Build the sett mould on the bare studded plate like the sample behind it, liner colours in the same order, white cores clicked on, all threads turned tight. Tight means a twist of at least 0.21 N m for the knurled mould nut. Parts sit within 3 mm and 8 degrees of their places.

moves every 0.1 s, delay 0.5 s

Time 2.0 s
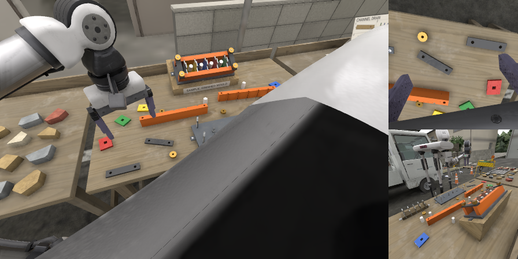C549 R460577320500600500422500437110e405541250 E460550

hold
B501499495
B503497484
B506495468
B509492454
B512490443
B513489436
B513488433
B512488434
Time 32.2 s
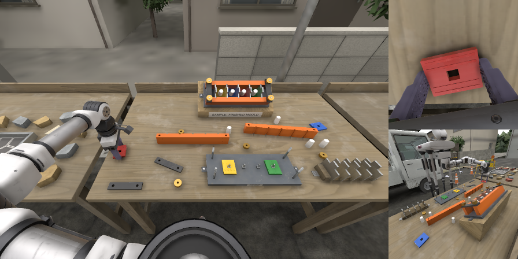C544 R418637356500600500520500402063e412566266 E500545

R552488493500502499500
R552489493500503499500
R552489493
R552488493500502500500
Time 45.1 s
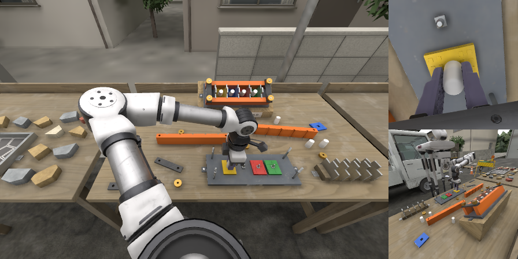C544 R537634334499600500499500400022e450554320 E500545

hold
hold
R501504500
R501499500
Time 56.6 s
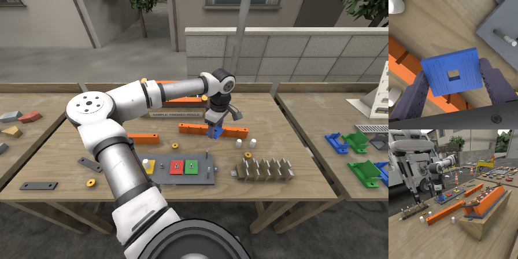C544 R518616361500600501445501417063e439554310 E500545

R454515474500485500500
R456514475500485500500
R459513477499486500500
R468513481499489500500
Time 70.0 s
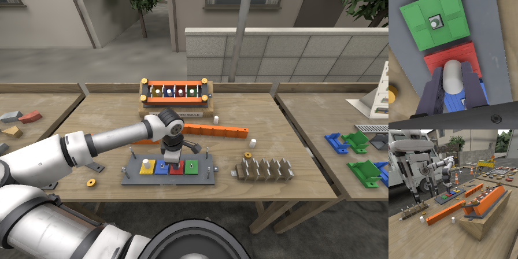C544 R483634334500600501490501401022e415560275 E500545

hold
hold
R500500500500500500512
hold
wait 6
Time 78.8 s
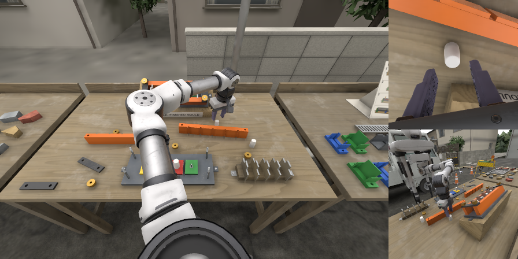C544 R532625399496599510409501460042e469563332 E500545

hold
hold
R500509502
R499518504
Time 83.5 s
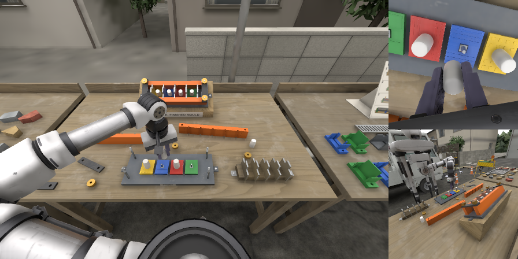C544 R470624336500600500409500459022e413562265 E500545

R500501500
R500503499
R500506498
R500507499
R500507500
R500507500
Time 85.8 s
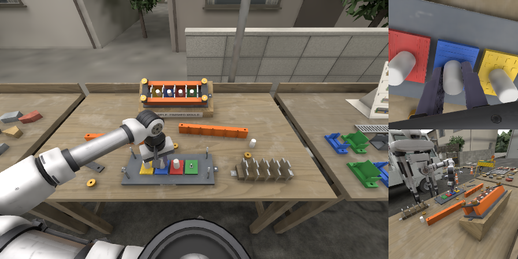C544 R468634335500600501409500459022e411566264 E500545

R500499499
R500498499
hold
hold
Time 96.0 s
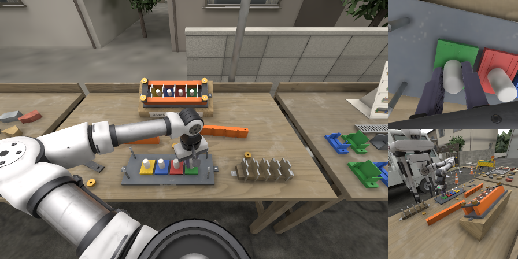C544 R498634334500600501409501459023e421561288 E500545

R500504499
R500499499
R500497499
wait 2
R500499500500500500500
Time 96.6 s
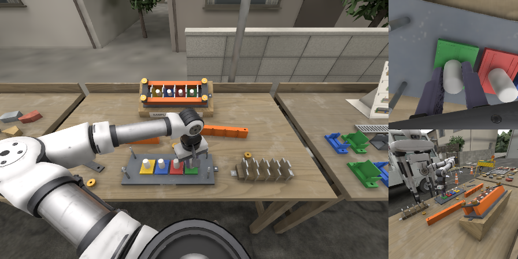C544 R498634335500600501409501459023e421561288 E500545

hold
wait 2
R500500500
hold
hold
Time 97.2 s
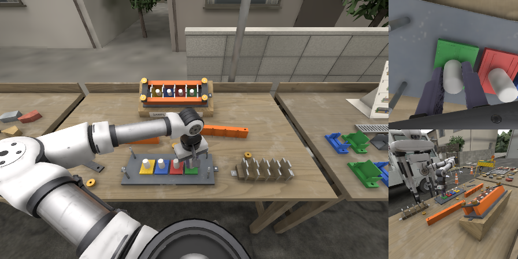C544 R498633334500600500409501459023e421561288 E500545

hold
R500500500500500500511
hold
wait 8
R500486499
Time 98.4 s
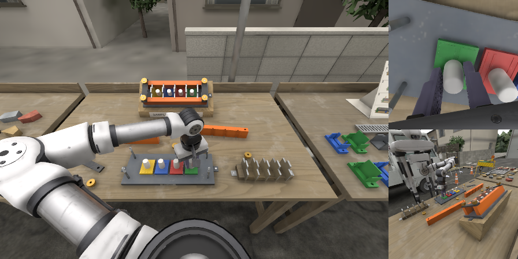C544 R498633334500600500409501459034e421561288 E500545

R501472500499499500500
R503466506499495500500
R506468513500490500508
R510474521500485500500
R513480526500483500500
R515487530500482500500
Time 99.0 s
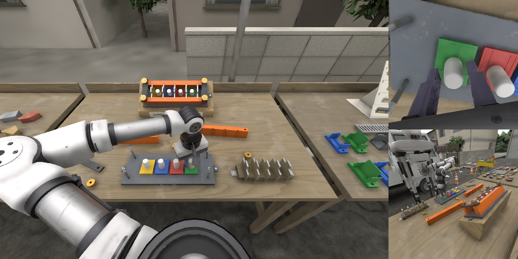C544 R498628334500600500409500458034e421558287 E500545

R516491532500482500500
R517494533500482500500
R516495533500482500500
R516494533500482500500
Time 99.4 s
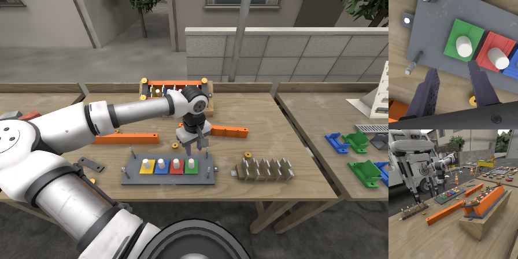C544 R502616342500600500419500441042e426551293 E500545

R516494533500482500500
R517494533501482500500
R517495533501482500500e523505523
R517495533501482500500e523512524
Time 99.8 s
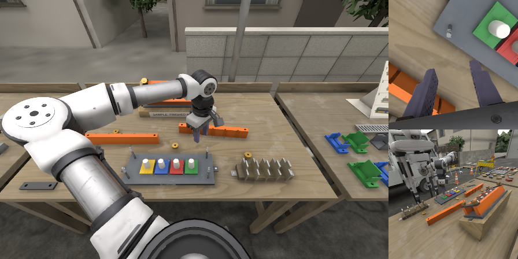C544 R510612356501600499438500421042e435549304 E500545

R516495533500482500500e525509522
R515495530500484500500
R512496524500486500500
R507498514501492500500
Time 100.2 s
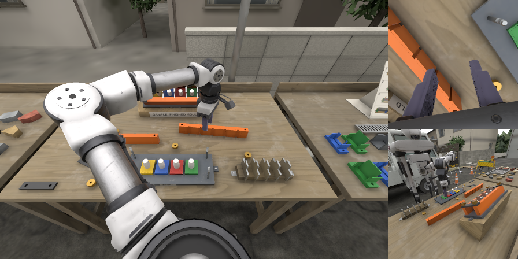C544 R517610371501600500462500407042e446548314 E500545

hold
hold
hold
R500511501
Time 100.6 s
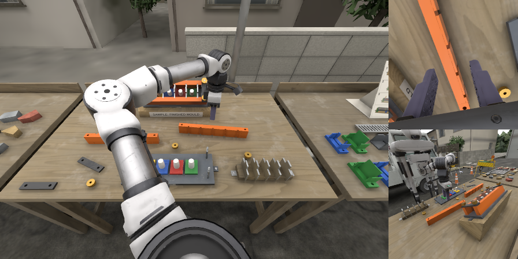C544 R524607383501600499486499401042e456551322 E500545

R501523501500500501500
R501532501
R501535501
R501536500
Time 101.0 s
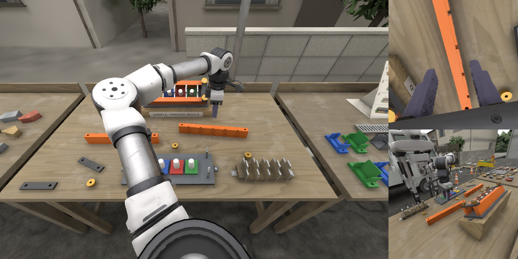C544 R524607385501600500488500401042e457550323 E500545

R501534500500501500500
R501530500
R501525500
R500519500
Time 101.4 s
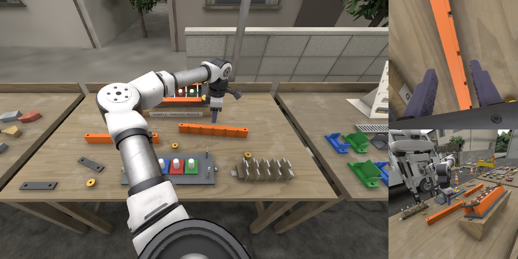C544 R524620385500600500488500401042e457556324 E500545

R500514500
R500507500
hold
hold
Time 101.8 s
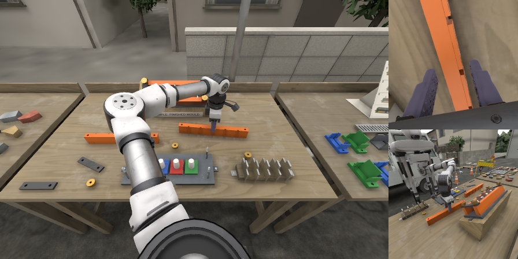C544 R525633385500600500487500401042e457563326 E500545

R500500500500500500473
hold
hold
hold
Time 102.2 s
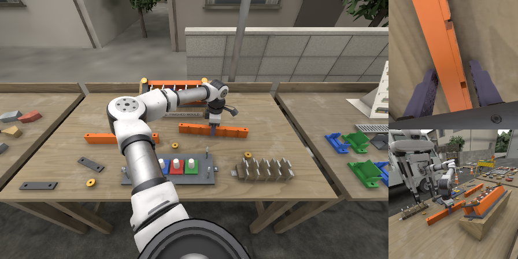C544 R525637385500600500487500401042e457564326 E500545

hold
hold
hold
hold
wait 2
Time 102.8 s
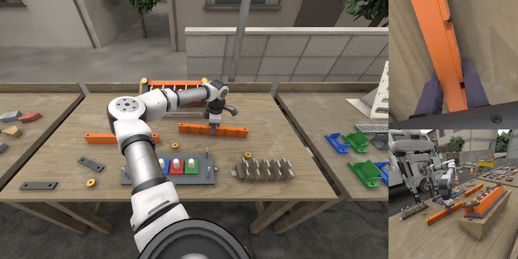C544 R525637385500600500488500401024e457564326 E500545

R497488498
R493477495500500500500
R484470487501499500500
R474468478500498500500
R467471474500497500500
R465475472500497500500
R464477470500497500500
R464476470
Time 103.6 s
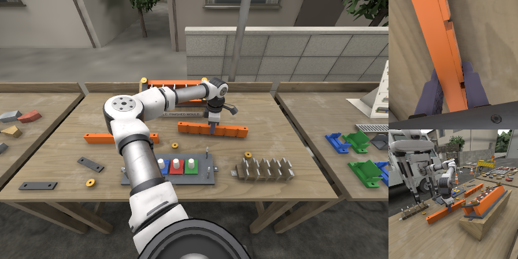C544 R523631383500600500488500401024e453560323 E500545

R464477470500498500500
R464478470500497500500
R463479470500497501500
R463481470500497501500
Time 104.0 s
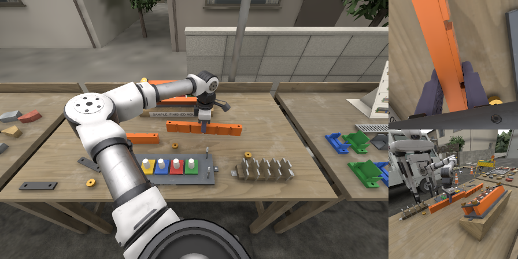C544 R509621372500600500491500400024e439553310 E500545

R465485471
R468491474500498500500
R476500481
R486507488500498500500
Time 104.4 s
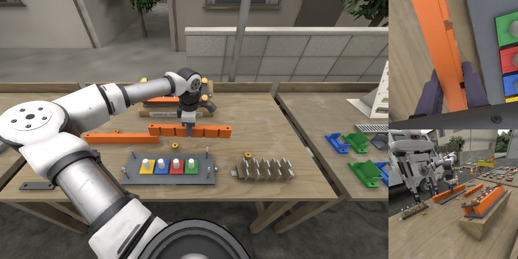C544 R493613359500600500495500400024e427548293 E500545

R494506495
hold
hold
R500497499
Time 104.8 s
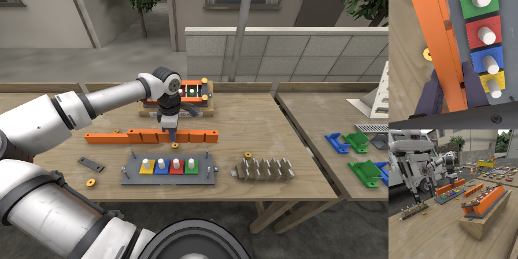C544 R478609348499600501498501400024e420547277 E500545

hold
R501499500
R501501500
R501502500
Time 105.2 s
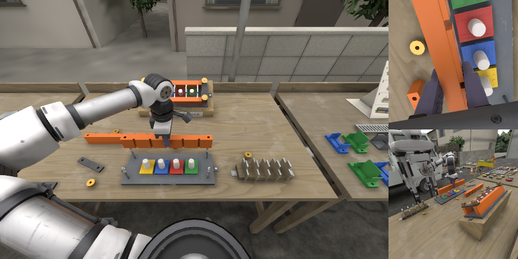C544 R476612346499600500499500400024e419548275 E500545

R500502500
R500502500
R500502499
R500502499
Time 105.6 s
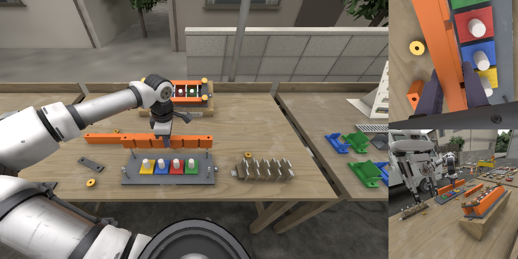C544 R476613346499600500499500400024e419549275 E500545

R500502499
R500502500
R501502500
R501501500
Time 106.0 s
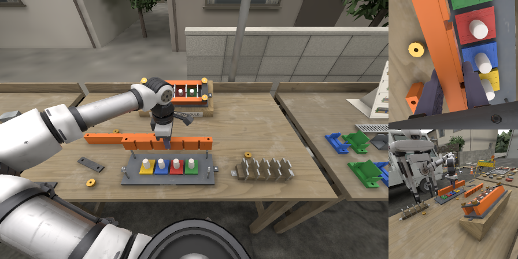C544 R476615346499600500499500400024e419550276 E500545

R500501499
R500502499
R500502500
R500502500
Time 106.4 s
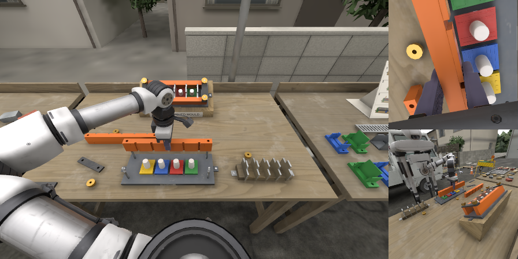C544 R476618346499600500499500400024e418551276 E500545

R500502500
R500502499
R500502499
R500502499
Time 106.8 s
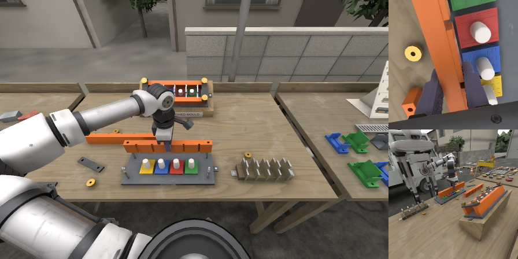C544 R476620346499600500499500400024e418552276 E500545

R501501500
R501501500
R500502500
R500502500
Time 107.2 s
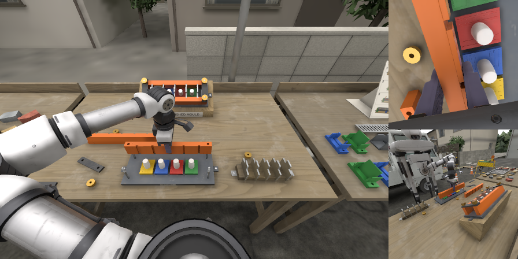C544 R476622346499600500499500400024e418553277 E500545

R500502500
R500502499
R500502499
R500501500
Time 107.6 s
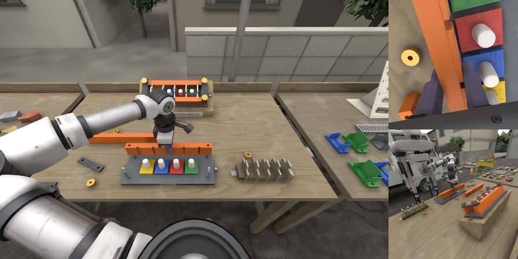C544 R476624346499600500499500400024e418554277 E500545

R500501500
R500502500
R500502499
R500502499
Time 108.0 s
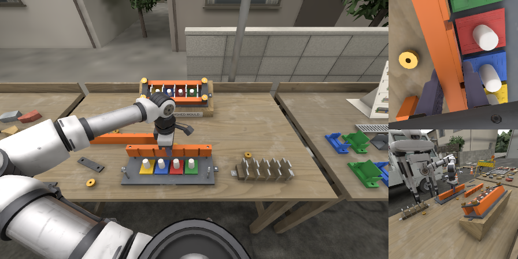C544 R476627346499600500499500400024e418555277 E500545

R500502500
R500502500
R500502500
R500502499
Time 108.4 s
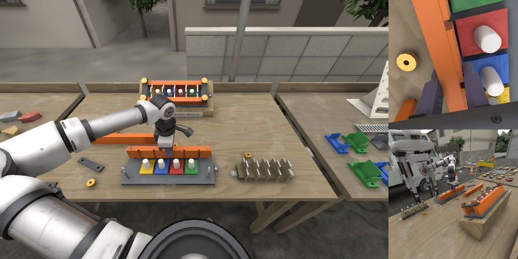C544 R476629346499600500499500400024e417556278 E500545

R500501499
R500501500
R500501500
R500500500
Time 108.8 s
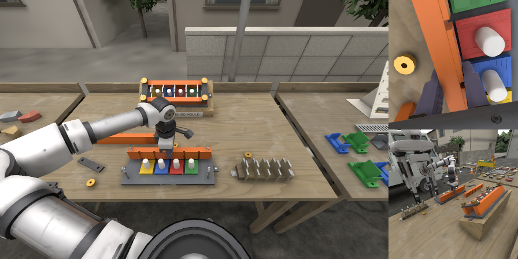C544 R476631346499600500499500400024e417557278 E500545

hold
hold
R500497500
hold
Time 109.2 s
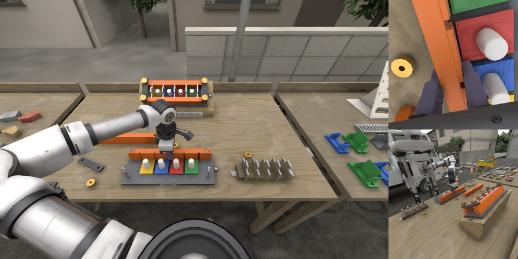C544 R476633346500600500499500400024e417558279 E500545

hold
hold
R500500500500500500510
hold
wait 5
